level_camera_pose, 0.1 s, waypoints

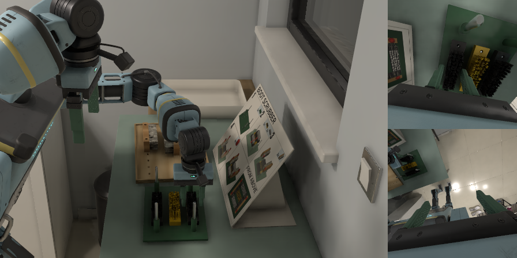R -192 464 844, 0 100 0, -4 0 -100, 110. L 19 914 1185, 0 100 0, -100 0 -6, 40. Base. Camera 960, 1 49 87, 100 -3 0
R452616461500600500496500400110 L505729546500600500400500494040 B500500500

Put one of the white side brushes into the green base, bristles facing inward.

L504712549500600500400500494040
